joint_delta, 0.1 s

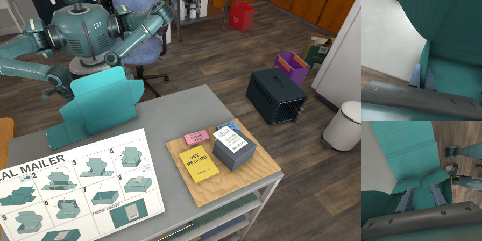R joints 105 33 -103 90 -70 83 -40, 483 -122 79, -7 11 -99, -99 -8 6, 43. L joints 118 22 -123 123 -120 71 -64, 468 91 48, 64 9 -77, 13 -99 0, 10. Torso joints 257. Base. Camera 1296 -28 757, -63 29 -72, 41 91 0

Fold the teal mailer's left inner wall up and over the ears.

R483494493488504500489501 L482503490498474490509499 T499 B500500500
